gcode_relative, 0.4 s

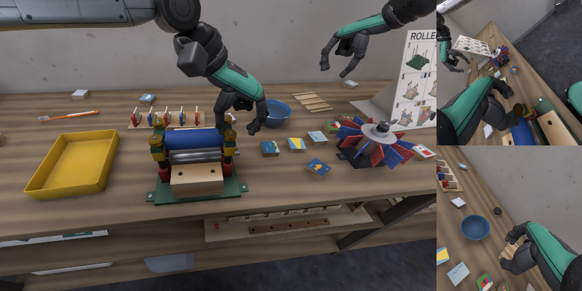R 618 -394 192, 1 1 -100, 91 42 1, 38, tips 15 21 124, 24 73 126, 6 73 125, -10 40 66, -21 39 60. L 443 -91 150, 0 1 -100, -1 100 1, 45, tips 15 -14 125, 23 -75 126, 7 -74 125, -10 -40 66, -22 -39 59. Base. Head -7 36. Camera 163 -10 391, 69 -10 -71, -12 -99 2

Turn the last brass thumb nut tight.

T1 G91 G1 X0.0 Y0.0 Z0.0 A0.0 B0.0 C0.0 S37.9
T2 G91 G1 X-16.8 Y-20.9 Z-0.4 A0.0 B0.0 C0.0 S37.1
T2 M100 (thumb) 1.2 -3.5 0.2
